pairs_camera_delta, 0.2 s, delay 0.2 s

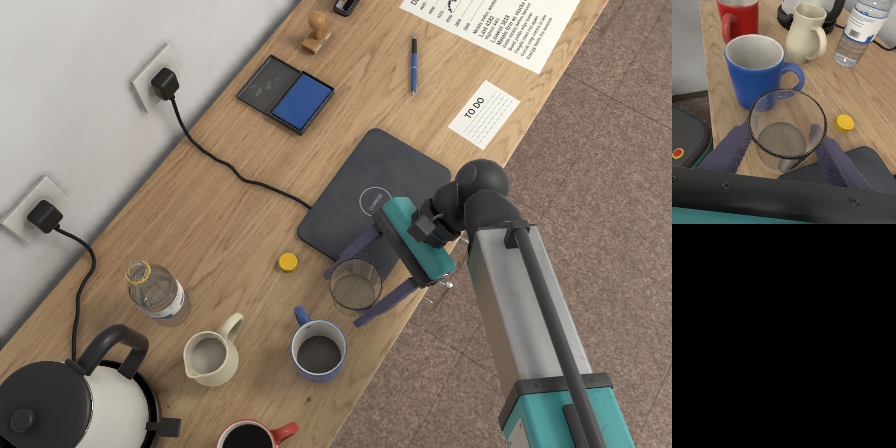R 19 110 963, -66 60 44, -53 -80 30, 77. Camera 978, 2 -36 -93

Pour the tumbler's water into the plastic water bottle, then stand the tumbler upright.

position x=-3 y=-16 z=-36 rotation rx=+0.1 ry=-0.2 rz=+0.6 grip=-10
